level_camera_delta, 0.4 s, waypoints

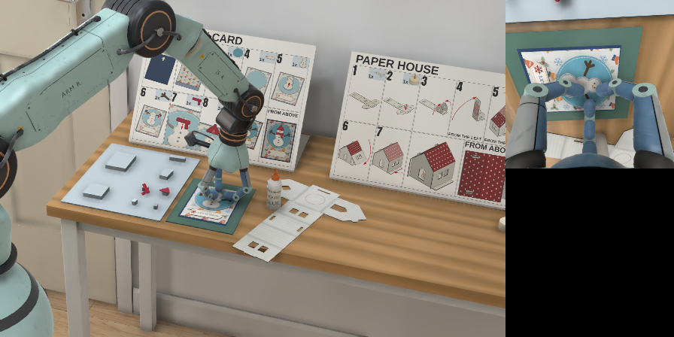R -20 1000 1585, -14 99 5, 73 7 68, 20, tips 0 -18 133, 16 9 133, -15 9 133. Base. Camera 1014, 3 50 86, 100 -5 0

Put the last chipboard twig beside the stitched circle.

R500502500500500501499t500500500i501501501m500500500 B500500500
